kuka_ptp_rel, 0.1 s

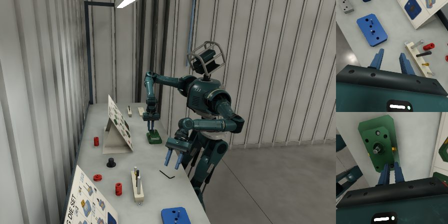R joints 102 17 -113 99 -80 69 -5, 426 -32 67, 0 1 -100, 99 -13 0, 14. L joints 77 76 -70 81 -122 68 46, 540 613 179, 49 41 -77, 63 -78 -2, 44. Torso joints 426. Base. Camera 968 1523 817, -37 -86 -35, -92 38 6

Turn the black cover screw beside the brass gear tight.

R: PTP_REL {A1 -0.52, A2 0.27, A3 0.74, A4 0.30, A5 -0.84, A6 0.46, A7 -11.06}
